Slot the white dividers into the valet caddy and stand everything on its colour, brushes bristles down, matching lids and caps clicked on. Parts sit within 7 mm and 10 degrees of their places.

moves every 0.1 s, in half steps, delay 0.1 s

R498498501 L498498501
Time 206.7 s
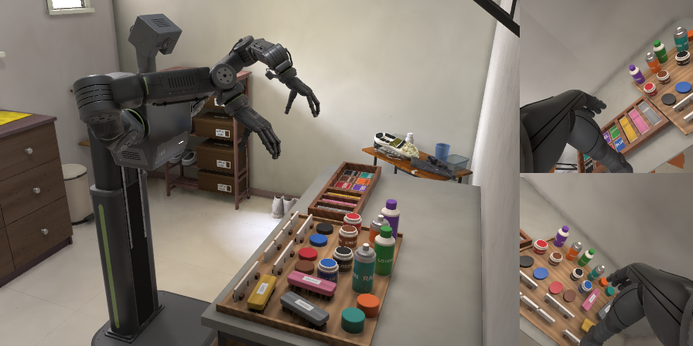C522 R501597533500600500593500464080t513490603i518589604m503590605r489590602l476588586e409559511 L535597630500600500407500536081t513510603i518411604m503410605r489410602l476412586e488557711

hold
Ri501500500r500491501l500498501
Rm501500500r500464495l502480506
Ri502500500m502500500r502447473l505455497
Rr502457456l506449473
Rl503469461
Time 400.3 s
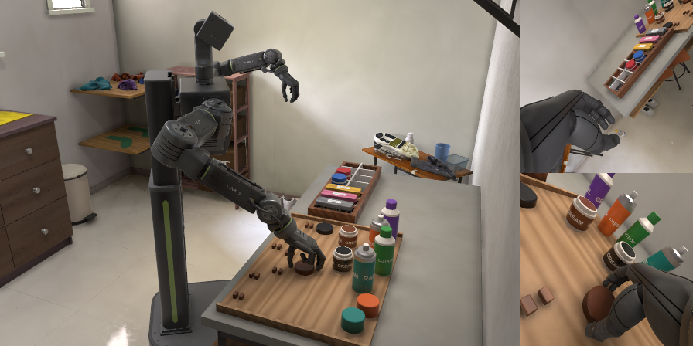C522 R532677524501600500599499490059t513504604i520576606m505575606r492534555l482533550e447593532 L533615755500600500419501558015t513475605i520447605m505446605r491466555l482467550e446592787

Rt500505500i500496500m500495500
Rt500505500i500496500m500495500
Rt499500500i500496500m501500500
Ri500496500
Rt500501500i499500500m500499499
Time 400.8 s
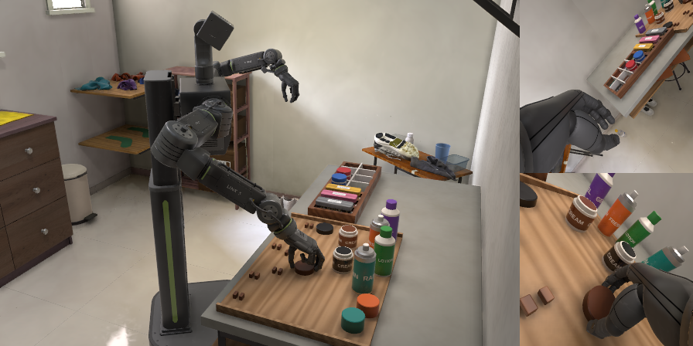C522 R532677524501600500599499490051t513507604i520570606m505571606r492534555l482533550e447593532 L533615755500600500419500558015t513475605i520447605m505446605r491466555l482467550e446592787

Rt501507500i499499500m500496499r500500499
Rt501512500i499497500m500494499r500500497l501500498
Rt501514499i500494499m500493499
R498490501
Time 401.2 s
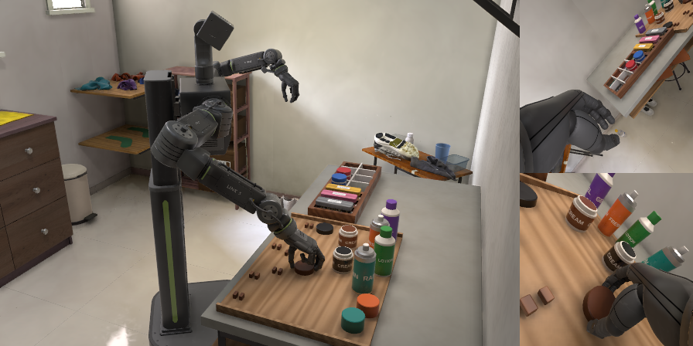C522 R532677524501600500599499490049t513508605i520570606m505571605r492534554l482533549e447593532 L533615755500600500419500558015t513475605i520447605m505446605r491466555l482467550e446592787

R500474500r500500498l500500498
R509450509m500493499r500500498
R524422522r500500498l500500498
R544414541500490500500
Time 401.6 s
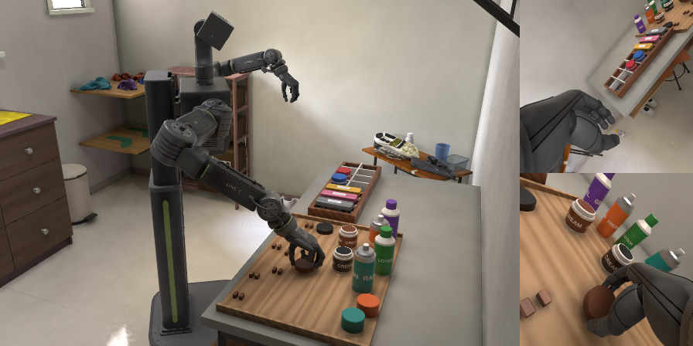C522 R532674524501600500599499490049t513509605i520570605m505571605r492534552l482533547e446592533 L533615755500600500419500558015t513475605i520447605m505446605r491466555l482467550e446592787

R567420561500472500500r500500498l501501498e531502492
R586440579500456500500e559516485
R596458587502450499500
R601474592502448499500r500501498l500500498
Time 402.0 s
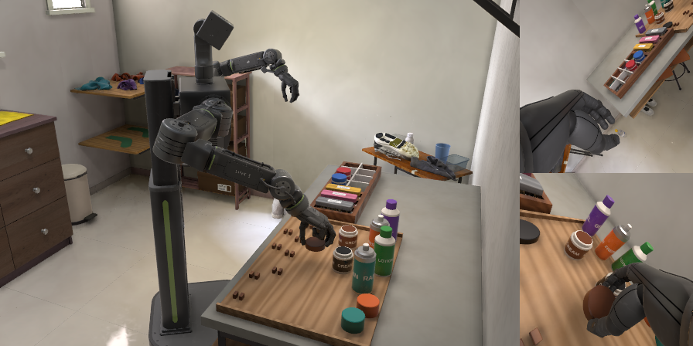C522 R541662532500600500600500501049t513509605i520570605m505571605r492534549l483534545e449591532 L533615755500600500419500558015t513475605i520447605m505446605r491466555l482467550e446591787

R599482593502450499500
R591488585500452500500
R574492571499460498500
R557500555499472498500
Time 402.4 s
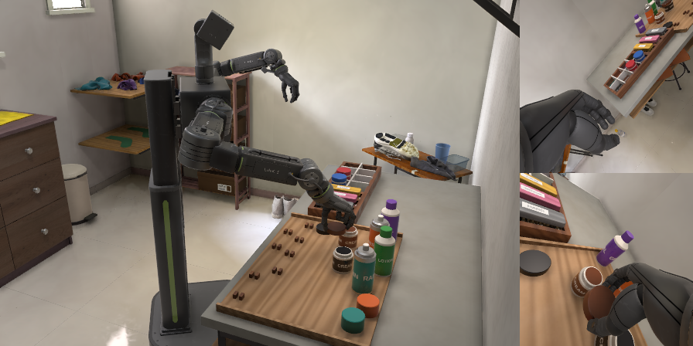C522 R559658548500600500595500532049t513509605i520570605m505571605r492535548l482534543e468595530 L533615755500600500419500558015t513475605i520447605m505446605r491466555l482467550e446591787

R543508544t500513499r499501499l500501500
R530510530
R517508518500498500500
hold
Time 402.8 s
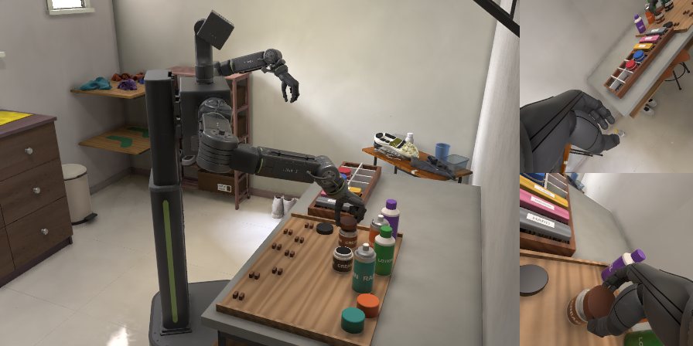C522 R566659555500600500591500540049t513509605i520570605m505571605r491535547l482535543e475596530 L533615755500600500419500558015t513475605i520447605m505446605r491466555l482467550e446591787

hold
hold
hold
R497506499
R496512500
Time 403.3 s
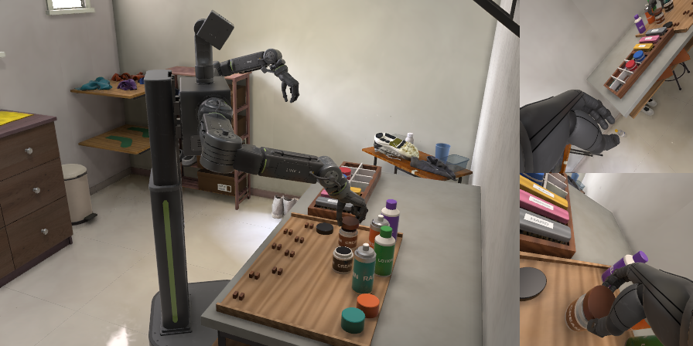C522 R567660556500600500591500541049t513509605i520570605m505571605r491535547l482535543e476597531 L533615755500600500419500558015t513475605i520447605m505446605r491466555l482467550e446591787

R496518500
R496520500
R497522499
R497520499t500509499i500496500m500495499
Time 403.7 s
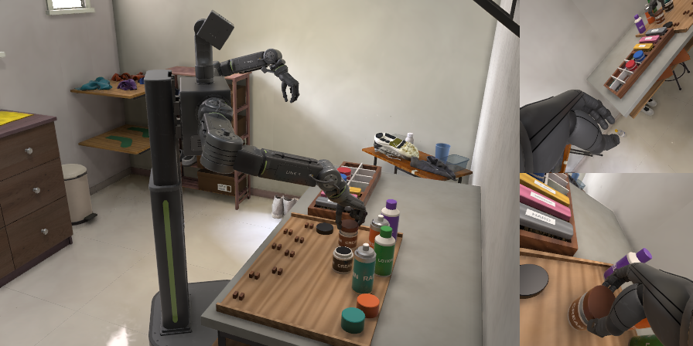C522 R567663556500600500591500541049t513509605i520570605m505571605r491535547l482535543e477597531 L533615755500600500419500558015t513475605i520447605m505446605r491466555l482467550e446591787

Rt500503500i500499500m500498500
R498504501t500499500i500501500m500501500
R498498501t500499500i500501500
R498494501t500498500i500502500m500502500
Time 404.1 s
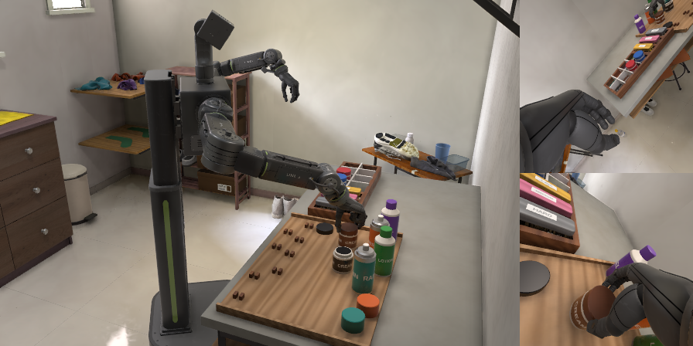C522 R567665556500600500591500541051t513507605i520571605m506572605r491535547l482535543e477597531 L533615755500600500419500558015t513475605i520447605m505446605r491466555l482467550e446591787

R498480501t500498500i500503500m500503500
R495468498t500495500i500506500m500505500r500500501l500500501
R483468492r500498503l501498502
R469476486r500499505l500498504
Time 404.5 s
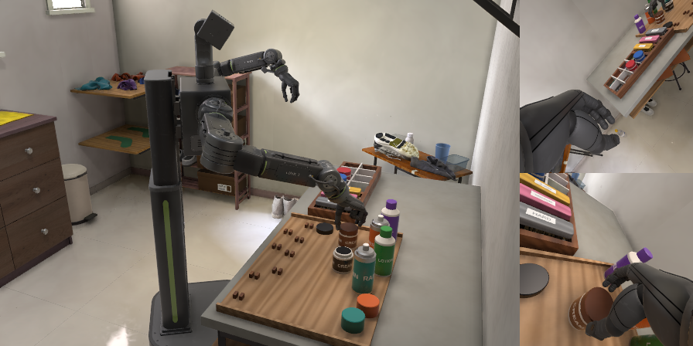C522 R566661555500600500591500541061t513503605i520576605m506576605r491535548l482534544e476596530 L533615755500600500419500558015t513475605i520447605m505446605r491466555l482467550e446591787

R455490479r500499503l500499503
R451498477r500500502
R460512481r500500502l501500501
R475524490l501500501
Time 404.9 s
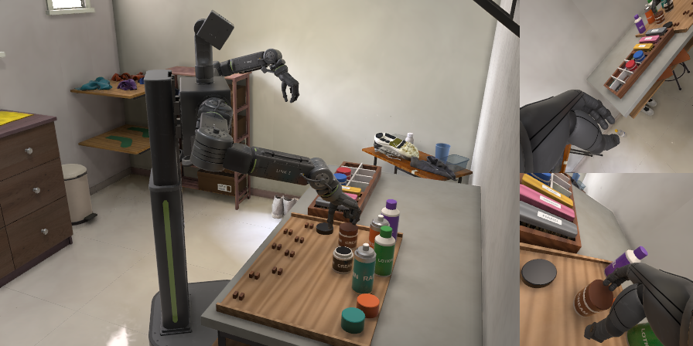C522 R559660552501600500591500541063t513502605i520577605m506577605r491534552l482533547e469595530 L533615755500600500419501558015t513475605i520447605m505446605r491466555l482467550e446591787

R489532496r500500502l500500501
R496532497r500500502l500500501
R496532497l500500501
R496528497r500500502l500500501
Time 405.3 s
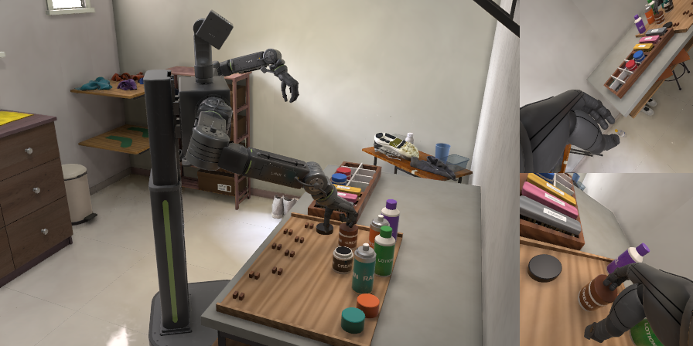C522 R558662552503600500591497541063t513502605i520578605m505578604r491534554l482533548e468595530 L532615755500600499419501558015t513475605i520447605m505446605r491466555l482467550e446591787

R498512496i500499501m500499502l500500501
R501498497499498507500i500498501l501500501e499506498
R507488501l501500501
R516480506i500497500m500498502
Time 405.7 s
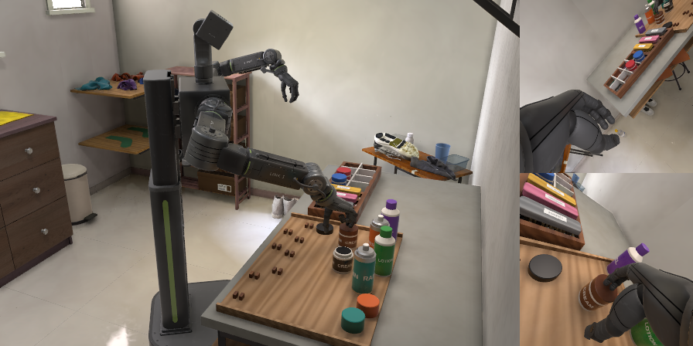C522 R558662552503600501591497541063t513501605i520578605m505578605r491534556l482533549e468595530 L533615755500600499419501558015t513475605i520447605m505446605r491466555l482467550e446591787

R530480512i500499500
R541486521
R541500521i500501500m500500499
R533514518
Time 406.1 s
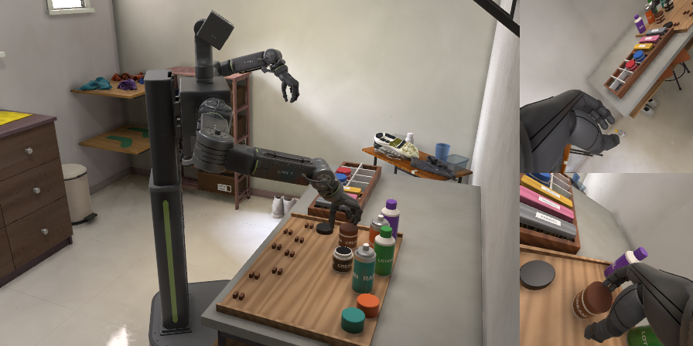C522 R563660554501600501591499541062t513501605i520576605m505576606r491534556l482533550e471596530 L533615755500600500419500558015t513475605i520447605m505446605r491466555l482467550e446591787

R520522510m500501499
R509528505t500502500i500498500m500497500
R501522502t500505500i500496500m500495500
R498514501i500496500m500495500
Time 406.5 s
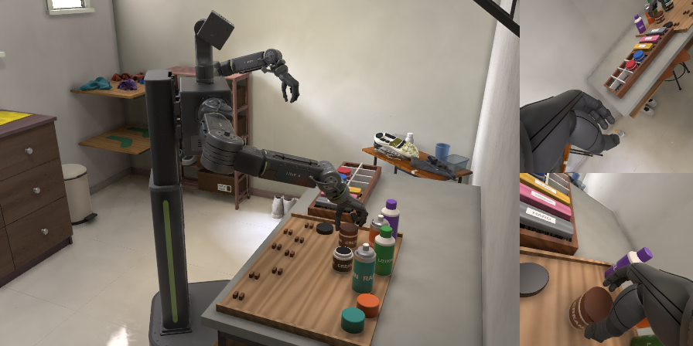C522 R567663555500600500591499541060t513502605i520575605m505575605r491534556l482533550e477597531 L533615755500600500419500558015t513475605i520447605m505446605r491466555l482467550e446591787

R497506499t500505500i500496500m500495500
Rt500504500i500495500m500495500
Rt500504500m500501500
Rt500499500i500495500m500501500
Rt500504500i500499500m500497500
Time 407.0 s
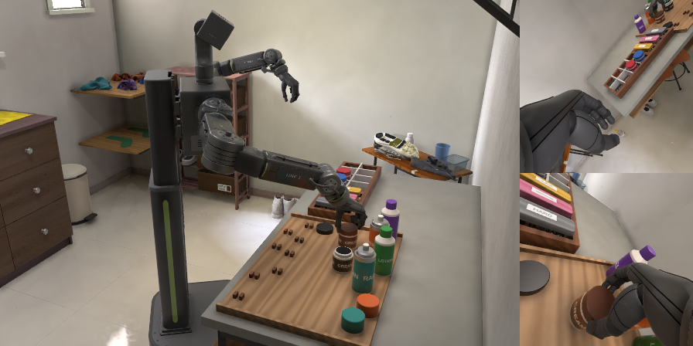C522 R567665556501600500591499541051t513507605i520570605m505571605r491534556l482533550e477597531 L533615755500600500419500558015t513475605i520447605m505446605r491466555l482467550e446591787

Rt500509500i499497500m500494500r500500498l500500499
Rt500514499i499495500m500493499l500500498
Rr500500497
R498490501t501518498i499492499m500491498l501500498
R499470503t501519498i499491499r500500498l501501498
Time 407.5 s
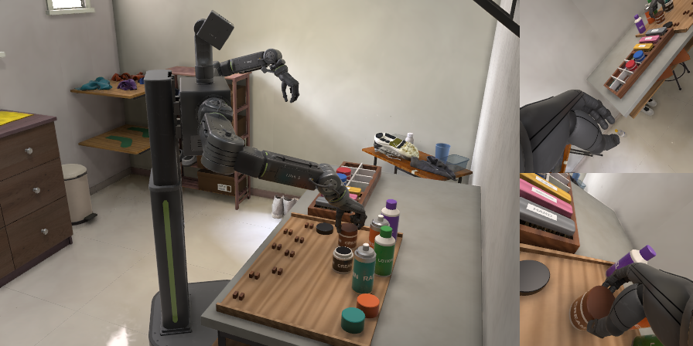C522 R567665555500600500591499541049t513508605i520570606m505570606r492534554l482533548e477597531 L533615755500600500419500558015t513475605i520447605m505446605r491466555l482467550e446591787

R501442515t501521497i499489499m500489498r500500498
R505414539r500500498l500500498
R509406571r500500498l500500498
R516414603r500500498
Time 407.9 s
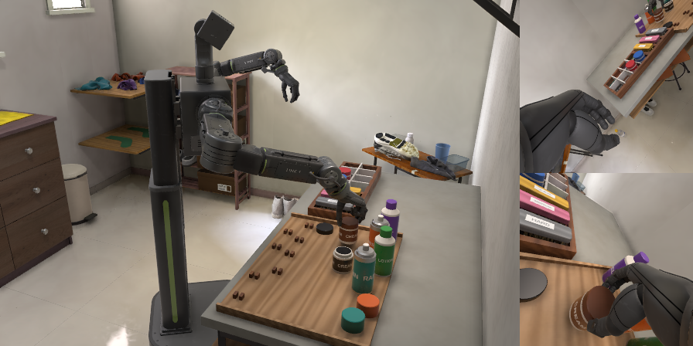C522 R567658557501600500591499541048t513508605i520569605m505569605r492534551l482534546e476596531 L533615755500600500419500558015t513475605i520447605m505446605r491466555l482467550e446591787

R520436626r500500498l500501498
R523456637
R524470644
R523476646r500501499l500501499
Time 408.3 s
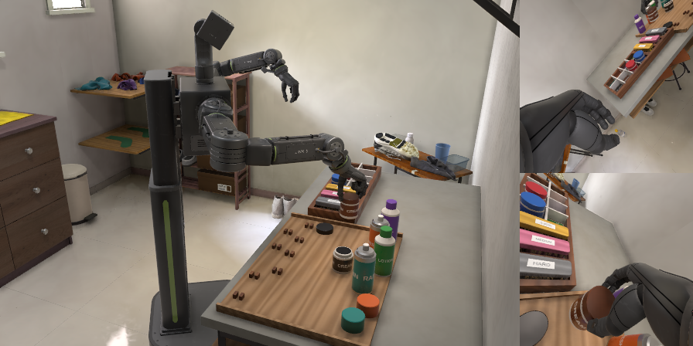C522 R570646575500600500591500541048t513508605i520569606m505569605r492534549l482534543e483597532 L533615755500600500419500558015t513475605i520447605m505446605r491466555l482467550e446591787

R521478647e601506536
R521480647e608504546
R521480647e611498556
R523480646r500501499
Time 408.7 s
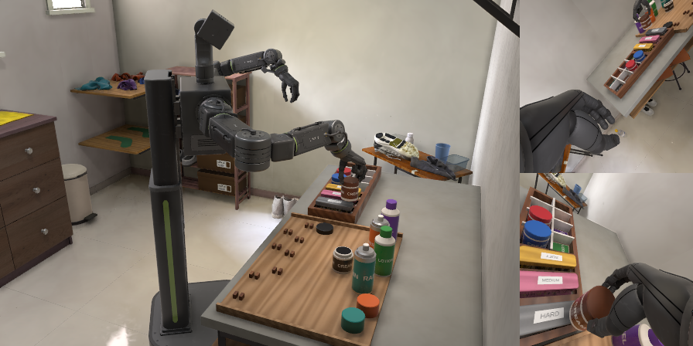C522 R574643599500600500591500541048t513508605i520569606m505569605r492535548l482535543e498598537 L533615755500600500419500558015t513475605i520447605m505446605r491466555l482467550e446591787

R523480646
R523480646
R521480647
R521480647
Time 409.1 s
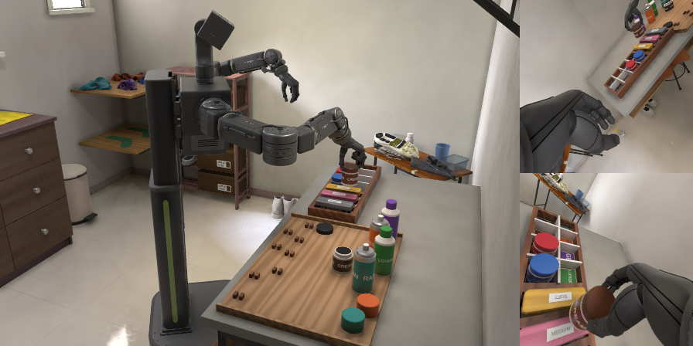C522 R578640622500600500591500541048t513508605i520569606m505569605r492535547l482535543e516598548 L533615755500600500419500558015t513475605i520447605m505446605r491466555l482467550e446592787

R521480647e591490614
R523480646
R523480646
R523482646e562478632 Le500498500
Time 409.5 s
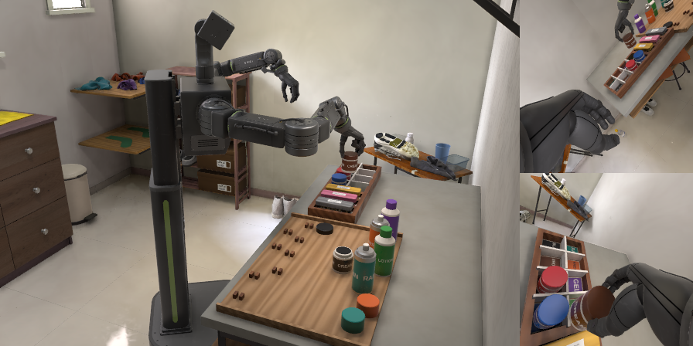C522 R583637649500600500591500541048t513508605i520569606m505569605r492535547l482535543e534597571 L533615755500600500419500558015t513475605i520447605m505446605r491466555l482467550e446592787

R522492645e551470637
R520508641
R518534622
R514564595
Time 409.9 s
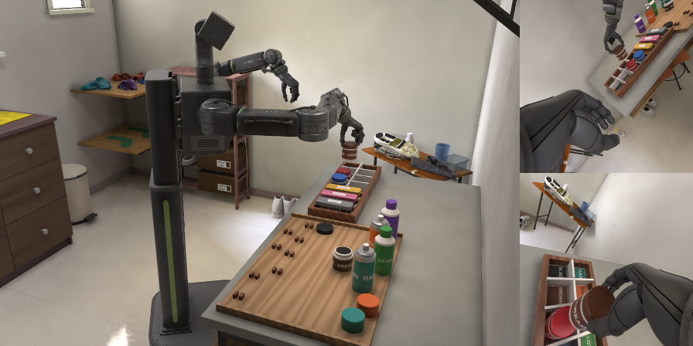C522 R586636670500600500591500541048t513508605i520569606m505569605r492535547l482535543e541594588 L533615755500600500419500558015t513475605i520447605m505446605r491466555l482467550e446592787

R509578562
R506576531
R501556511
hold
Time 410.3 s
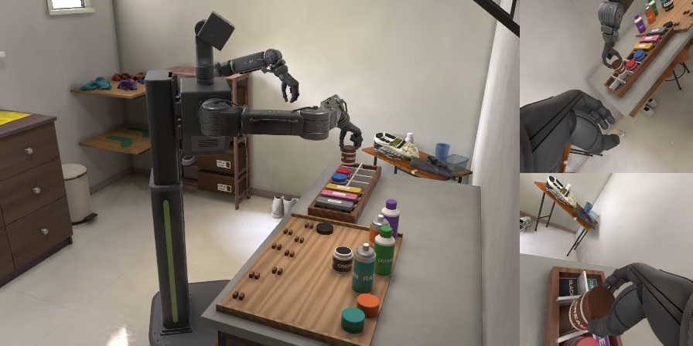C522 R588647683500600500591500541048t513508605i520569606m505569605r492535547l482535543e543599601 L533615755500600499419501558015t513475605i520447605m505446605r491466555l482467550e446592787

hold
hold
hold
hold
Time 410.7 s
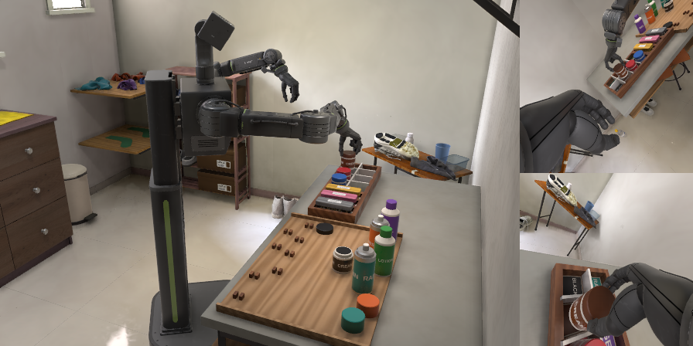C522 R588651683500600500591500541048t513508605i520569606m505569605r492535547l482535543e543601601 L533615755500600499419501558015t513475605i520447605m505446605r491466555l482467550e446592787

hold
R498498496
R499498494
hold
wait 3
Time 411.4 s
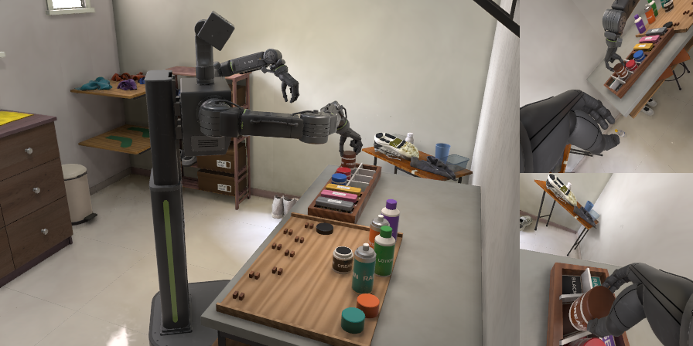C522 R588651683500600500591500541048t513508605i520569606m505569605r492535547l482535543e543602601 L533615755500600499419501558015t513475605i520447605m505446605r491466555l482467550e446592787

R499508498501502502500
R500522500e500510509
R500538500e498514505
R499546498
R496546497
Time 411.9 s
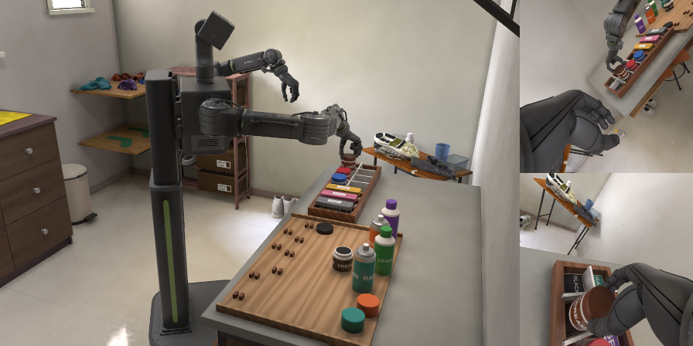C522 R589656683500600501591500540048t513508605i520569606m505569605r492535547l482535543e543603602 L533615755500600499419501558015t513475605i520447605m505446605r491466555l482467550e446592787

R496542497
R497534499
R499524498t500516498i500493499m500492498
Rt500505500i500497500m500497500
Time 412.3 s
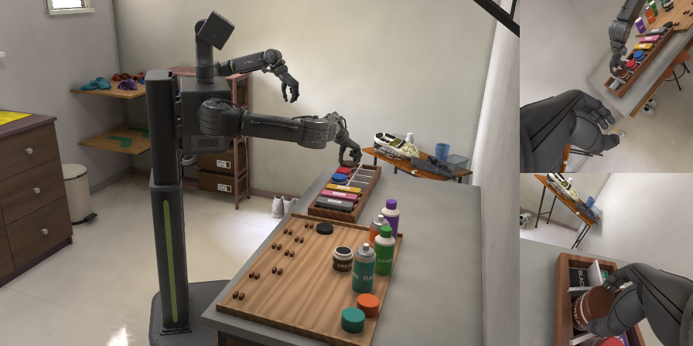C522 R589663683499600501591500540048t513508605i520569605m505570605r492535547l482535543e542607602 L533615755500600499419501558015t513475605i520447605m505446605r491466555l482467550e446592787

Rt500499500i500501500m500501500
Rt500499500m500501500
Rt500499500i500502500m500502500
Rt500498500i500502500m500502500
Rt500495500i500506500m500506500r500500501l500499501
Rt500494500i500507500m500506500r500498503
Rt500496500r500499505l500498504
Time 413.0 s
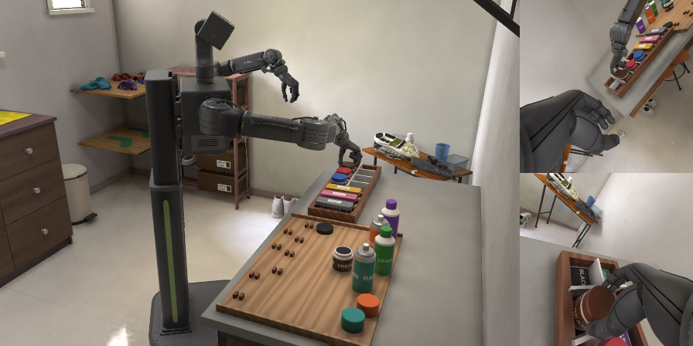C522 R589663683500600501591500540059t513503605i520575606m505575606r492535548l482535543e542607602 L533615755500600499419501558015t513475605i520447605m505446605r491466555l482467550e446592787

Rr500499503l500499503
R497490499r500500502
R497474499r500500502l501500504
R497454493t500499500i500501500m500502500
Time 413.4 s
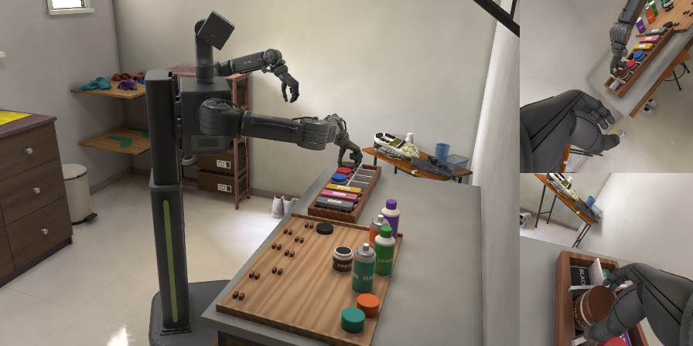C522 R589663683500600501591500540065t513500605i520578606m505578606r492534552l482533546e542607602 L533615755500600499419501558015t513475605i520447605m505446605r491466555l482467550e446592787

R493436481r500500502
R484430457r500500502
R472436422e491462420
R463454394e481472394
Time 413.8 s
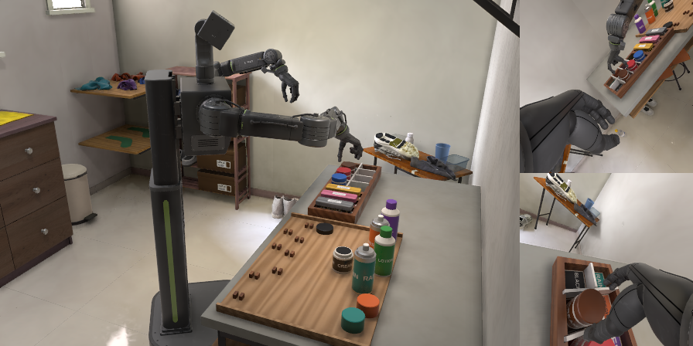C522 R588655681500600501591500540067t513499605i520579606m505579606r492534554l482533550e542603599 L533615755500600499419501558015t513475605i520447605m505446605r491466555l482467550e446592787

R456472375r500500501e470480379
R453488367e458492374
R451498364e448494372
R451504364e437496375
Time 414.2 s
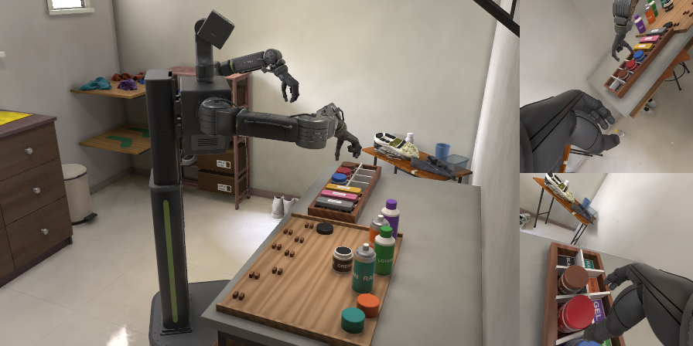C522 R581649661500600501591499540067t513499605i520579606m505580606r492534555l482533550e536599575 L533615755500600499419501558015t513475605i520447605m505446605r491466555l482467550e446591787

R451504364
R451504364
R450506362
R450506362
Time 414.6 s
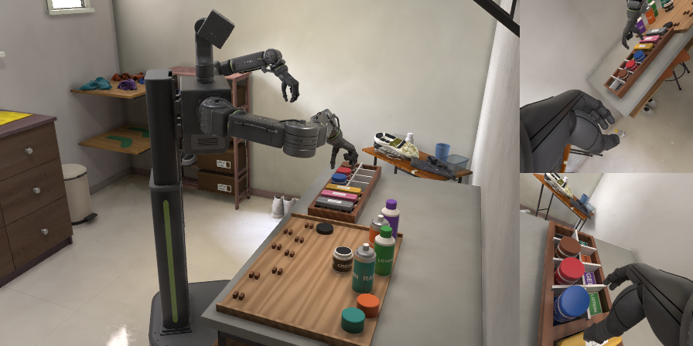C522 R575649642500600501591499540067t513499605i520579606m505580606r492534556l482533550e527599561 L533615755500600499419501558015t513475605i520447605m505446605r491466555l482467550e446591788

R451504364
R451504364
R451504364
R451506364
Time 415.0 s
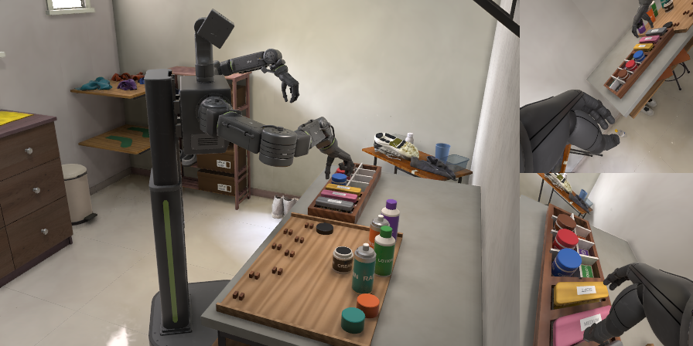C522 R566650618500600501591499541067t513499605i520579606m505580606r492534556l482533550e505598540 L533615755500600499419501558015t513475605i520447605m505446605r491466555l482467550e446591788

R451506364
R452510366499500498500e365496453
R453516367e368498465
R456534379e387500476
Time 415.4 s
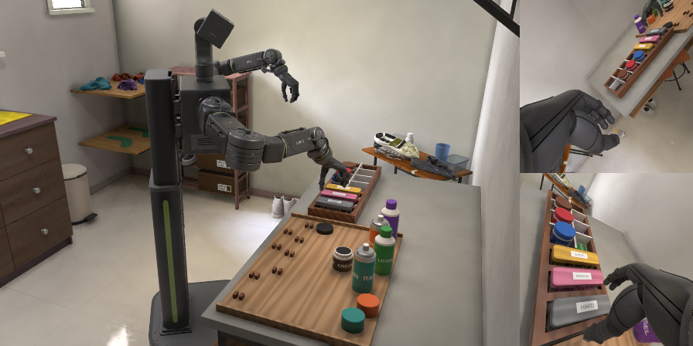C522 R559652596501600501591499541067t513499605i520579606m505580606r492534556l482533550e483597532 L533615755500600499419501558015t513475605i520447605m505446605r491466555l482467550e446591787

R463554398e414500487 Le502500499
R471566425498500501500
R482564453
R490548478
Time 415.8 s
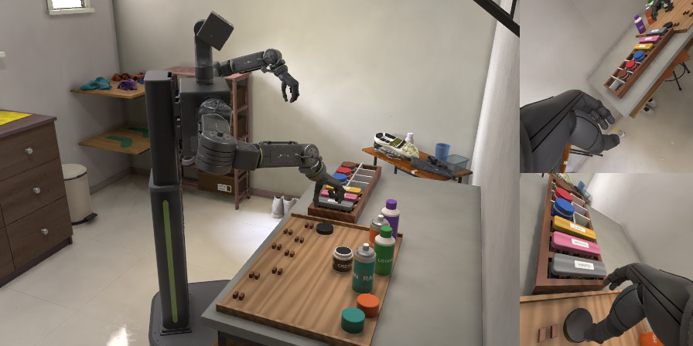C522 R554658582501600501591499541067t513499605i520579606m505580606r492534556l482533550e472597530 L533615755500600499419501558015t513475605i520447605m505446605r491466555l482467550e446592787

R496528491
hold
hold
hold
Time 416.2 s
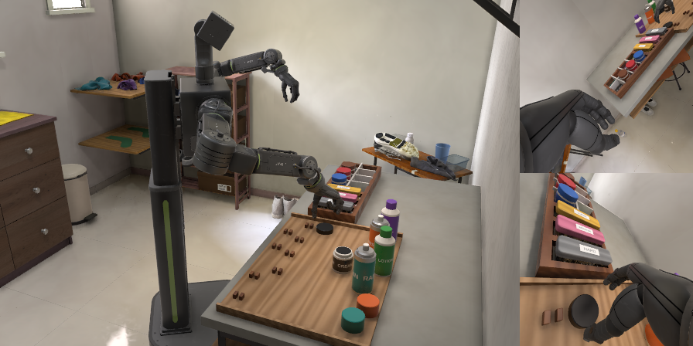C522 R553665579501600500591499541067t513499605i520579606m505580606r492534556l482533550e472597530 L533615755500600500419501558015t513475605i520447605m505446605r491466555l482467550e446591787

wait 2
R499500503
hold
R497500504
hold
